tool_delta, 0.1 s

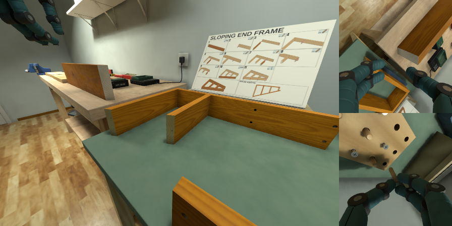R 636 147 339, -38 73 57, -89 -45 -1, 0, tips 0 -8 146, 12 11 146, -12 6 146. L -274 -59 317, -1 85 52, -10 -52 85, 35, tips 0 27 145, 12 -26 146, -12 -26 147. Base. Head 0 25. Camera 235, 0 42 91, 100 0 0

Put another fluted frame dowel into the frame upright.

R498503496500500499500t500502499i500496498m500500500 L500500500t500500499i500499500m500500500 B500500500
